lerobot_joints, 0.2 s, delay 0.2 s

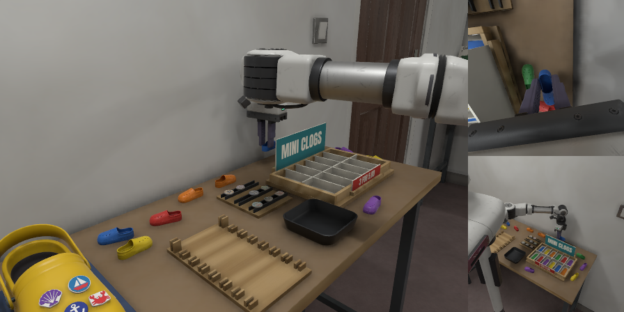R joints 4 91 92 72 -92 -88 -150, 724 -398 84, 1 0 -100, 96 -27 1, 20. Torso joints 629. Base. Camera 403 514 385, 40 -85 -33, -91 -41 -3
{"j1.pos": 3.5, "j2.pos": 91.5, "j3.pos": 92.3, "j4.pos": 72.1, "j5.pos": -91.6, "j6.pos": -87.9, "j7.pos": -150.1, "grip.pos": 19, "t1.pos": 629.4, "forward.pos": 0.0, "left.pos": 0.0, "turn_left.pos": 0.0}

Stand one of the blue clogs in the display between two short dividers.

{"j1.pos": 2.6, "j2.pos": 96.5, "j3.pos": 87.5, "j4.pos": 81.8, "j5.pos": -95.9, "j6.pos": -93.3, "j7.pos": -136.2, "grip.pos": 0, "t1.pos": 629.4, "forward.pos": -0.2, "left.pos": 0.0, "turn_left.pos": 0.0}
